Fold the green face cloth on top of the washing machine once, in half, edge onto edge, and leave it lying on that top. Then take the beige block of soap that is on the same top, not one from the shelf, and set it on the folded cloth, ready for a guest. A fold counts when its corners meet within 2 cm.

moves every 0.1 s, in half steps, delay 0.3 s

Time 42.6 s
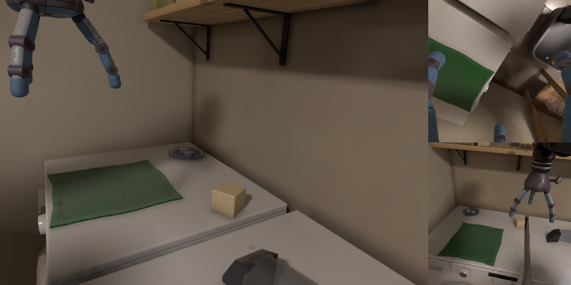C518 R444512353500600500414500448142t500418647i571541647m429541647e427450335

hold
R493500519500508500500t500506500i495497500m505497500
R486500549500522500500t500512500i490494500m510494500
R473500590500538500500t500511500i490494500m510494500
R463500624500554500500t500509499i491495499m509495499
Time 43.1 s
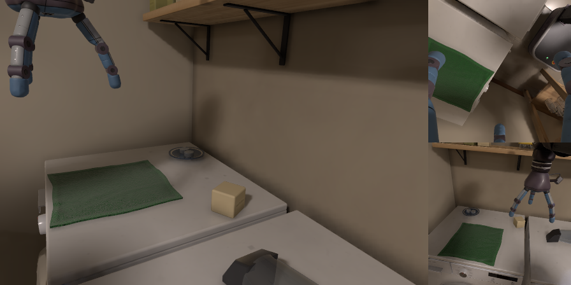C518 R444512353500600500414500449142t500418647i571541647m429541647e427450335

R455500648500564500500t500506500i491495500m509495500
R452500661500570500500t500505500i490495500m510495500
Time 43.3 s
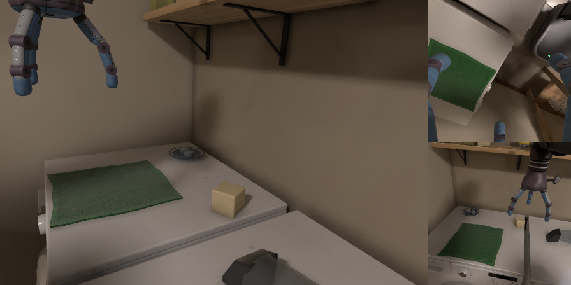C518 R443512357500600500411500454130t500427647i563537647m437536647e426450337

R448500666500574500500t500506500i490494500m510494500
R449500668500574500500t500507500i490494500m510494500
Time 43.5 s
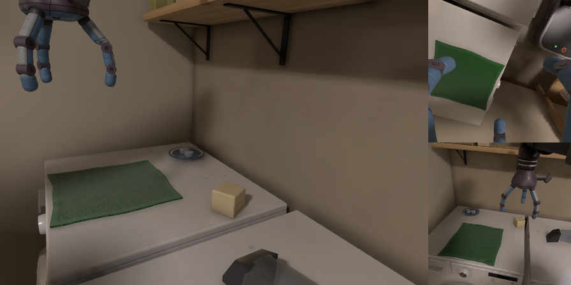C518 R440512367500600500405500467119t500432647i558533647m442533647e425450345

R449500668502574500500t500508500i490494500m510494500
R449500668502574500500t500508500i490494500m510494500
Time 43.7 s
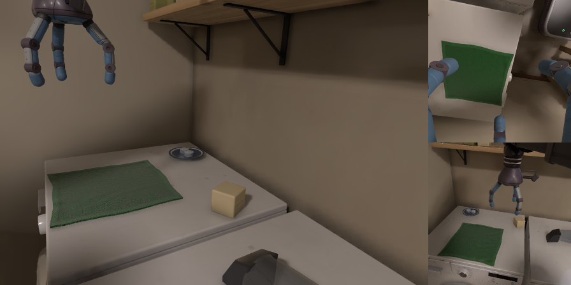C518 R436512380500600500401500486108t500435647i552530647m448530647e422450356

R449500668502574500500t500508500i490494500m510494500
R449500668500574502500t500508500i490494500m510494500
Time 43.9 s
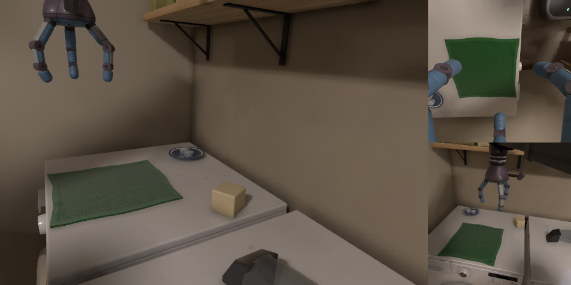C518 R432512393500600499400500506096t500440647i546527647m454527647e420450369

R449500668500574502500t500509500i489494500m511494500
R448500666500574502500t500510500i491495500m509495500
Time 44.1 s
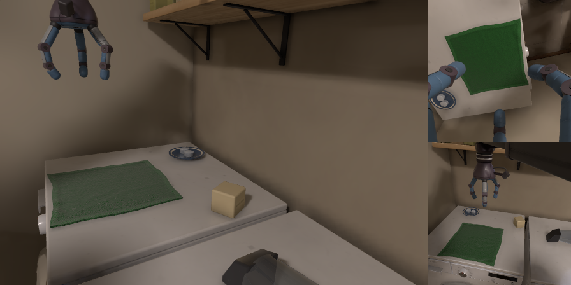C518 R429512403500600500402501521086t500443647i542524647m458524647e417450381

R450500661500572500500t500512500i495497500m505497500
R453500655502570500500t500512500i497498500m503498500
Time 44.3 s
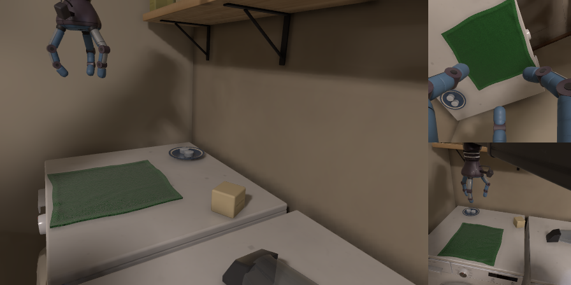C518 R424512419500600500410500544071t500450647i535520647m465520647e414450393

R459500635502560500500t500505500
R467500612502550500500t500509497i486492495m514492495
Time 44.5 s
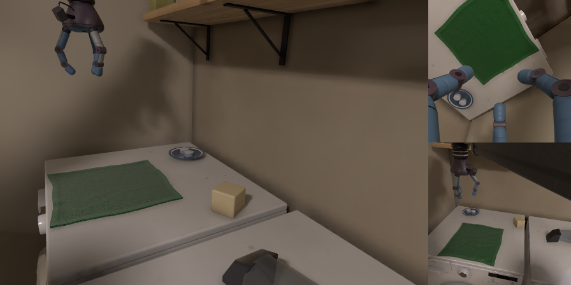C518 R420512432500600499421500561058t500456647i529517647m471517647e411450406

R477500577500536500500t500503500i499500500m501500500
R485500543t500507499i493496498m507496498
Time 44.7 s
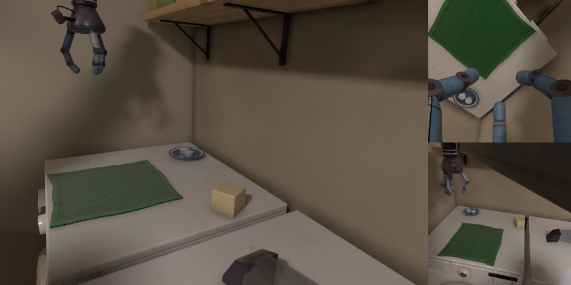C518 R417512444500600500434500575051t500464647i528516647m472516647e408450418

R493500519t500501501i506503502m494503502
hold
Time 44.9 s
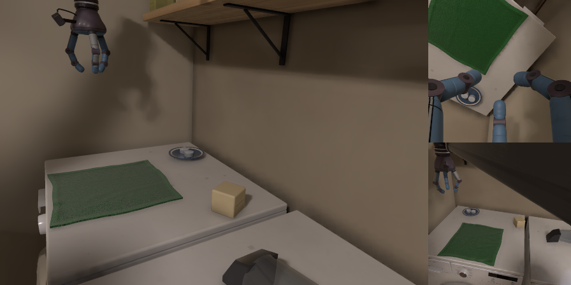C518 R414512453500600500444500583040t500467646i522513645m478513645e406450428

Rm495503501
R500500500
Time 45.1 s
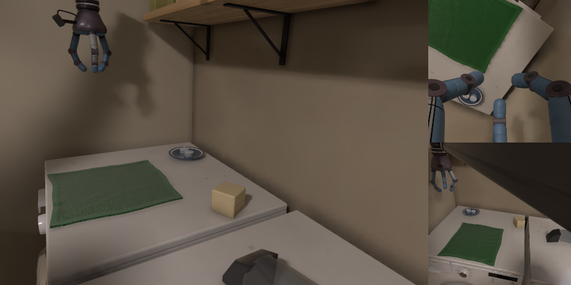C518 R413512456500600500449500586038t500470646i522513645m478513645e405450432

Ri501501500
R500502500
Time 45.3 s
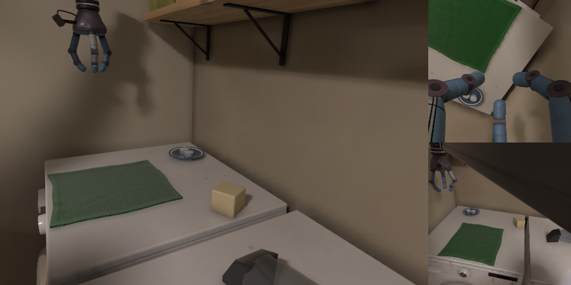C518 R413512457500600500450500586043t500469646i525514646m475514646e405450433

R500510500e500510498
R500520500e500520498
R500532500e500532498
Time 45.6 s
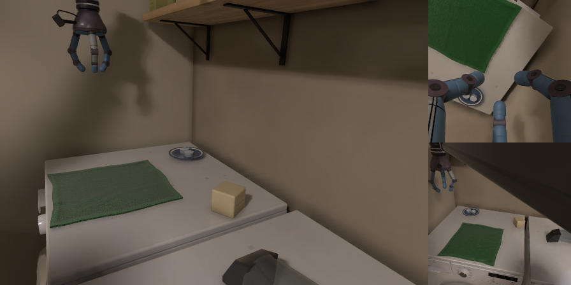C518 R413512457500600500450500586045t500469646i527515647m473515646e405450433

R500544500e500544498
R500556500e500552498
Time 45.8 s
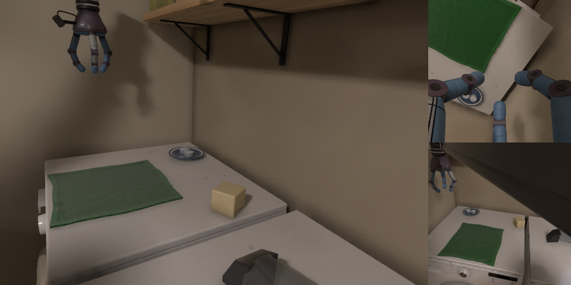C518 R413512457500600500450500586045t500469646i527515647m473515646e405451433

R500568500e500558498
R500576500e500562498
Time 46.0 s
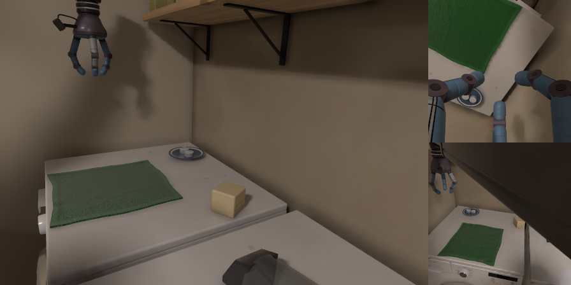C518 R413515457500600500450500586045t500469646i527515647m473515646e405453433

R500576500e500562498
R500574500e500562498
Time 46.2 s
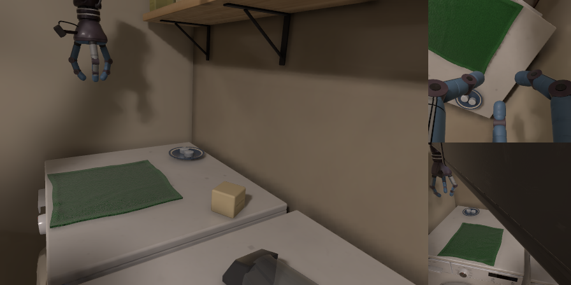C518 R413519457500600500450500586045t500469646i527515647m473515646e405457433

R500576500e500562498
R500576500e500562498
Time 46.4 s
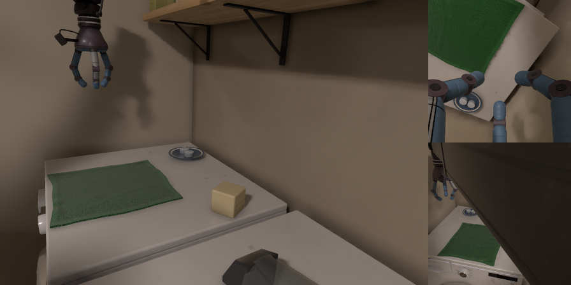C518 R413524457500600500450500586045t500469646i527515647m473515646e405461433

R500576500e500562498
R500576500e500562498
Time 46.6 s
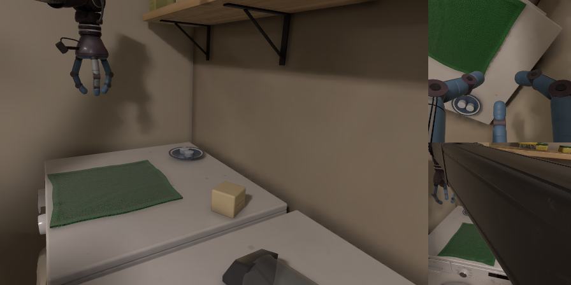C518 R413529457500600500450500586045t500469646i527515647m473515646e405466433

R500574500e500562498
R500574500e500562498
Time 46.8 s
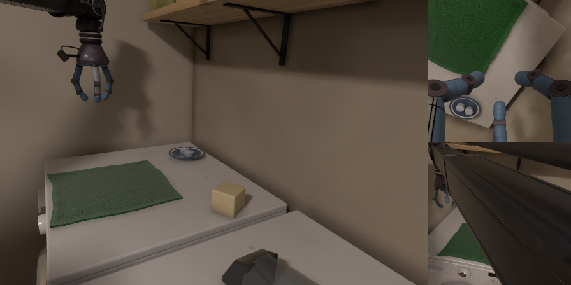C518 R413534457500600500450500586045t500469646i527515647m473515646e405471433

R500574500e500562498
R500574500e500562498
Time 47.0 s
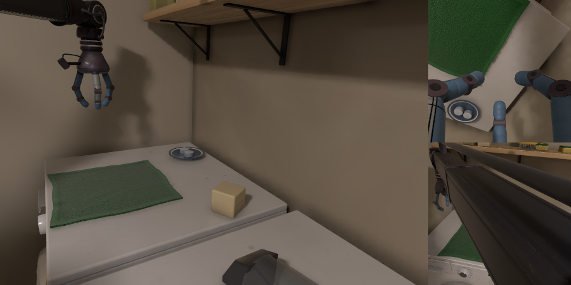C518 R413539457500600500450500586045t500469646i527515647m473515646e405476433

R498576500e500562498
R498574500e500562498
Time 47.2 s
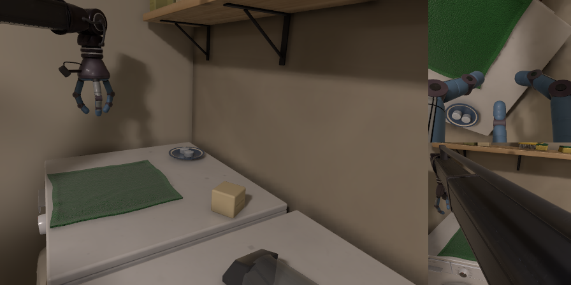C518 R413544457500600500450500586045t500469646i527515647m473515646e405481433

R498574500e500562498
R500574500e500562498
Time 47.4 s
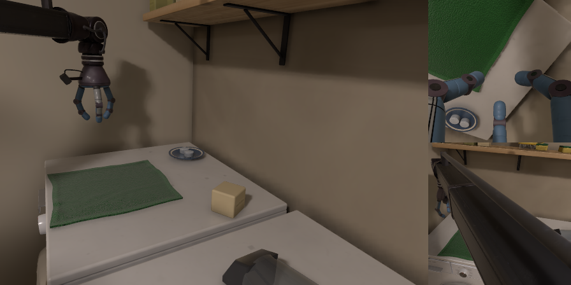C518 R413549457500600500450500586045t500469646i527515647m473515646e405486433

R500574500e500562498
R500576500e500562498
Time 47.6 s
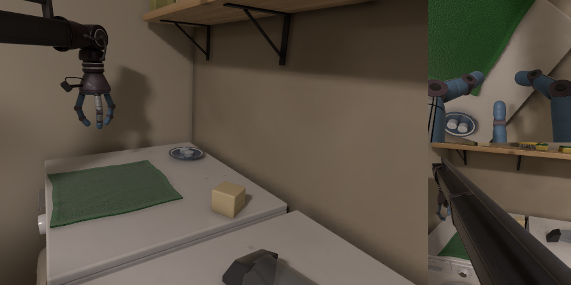C518 R413554457500600500450500586045t500469646i527515647m473515646e405491433

R500574500e500562498
R500572500e500562498
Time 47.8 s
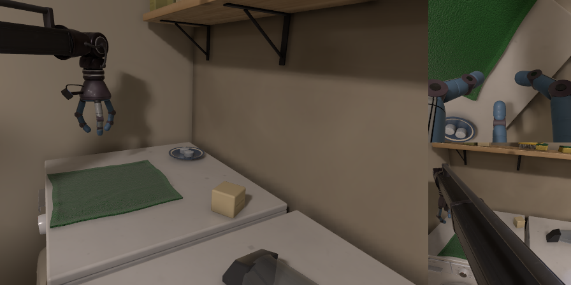C518 R413559457500600500450500586045t500469646i527515647m473515646e405496433

R500564500e500562498
R500554500e500554498
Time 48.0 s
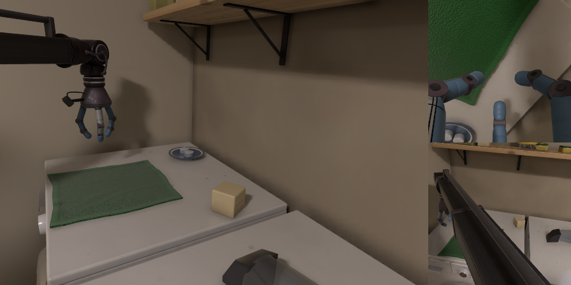C518 R413564457500600500450500586045t500469646i527515647m473515646e405501433

R500538500e500540498
R500522500e500522498
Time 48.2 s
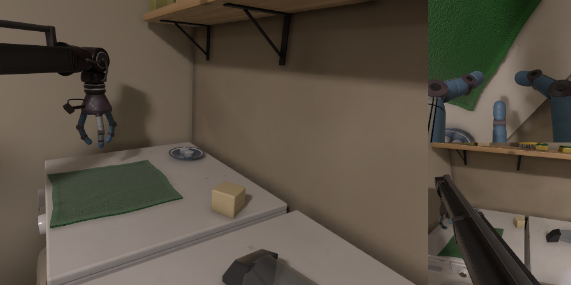C518 R413569457500600500450500586045t500469646i527515647m473515646e405506433

hold
hold
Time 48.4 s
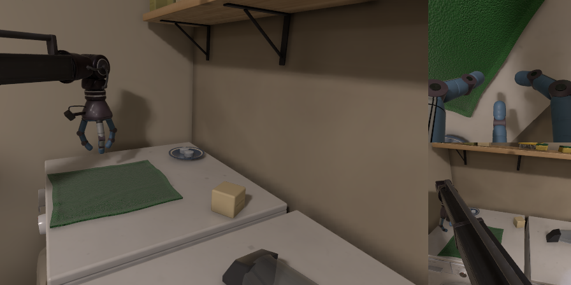C518 R413574457500600500450500586045t500469646i527515647m473515646e405511433

hold
hold
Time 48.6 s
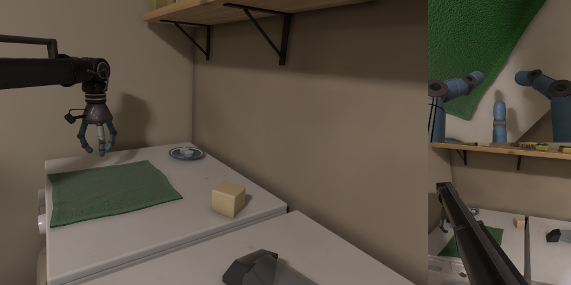C518 R413575457500600500450500586045t500469646i527515647m473515646e405514433

R504500497
R508500497502498500500
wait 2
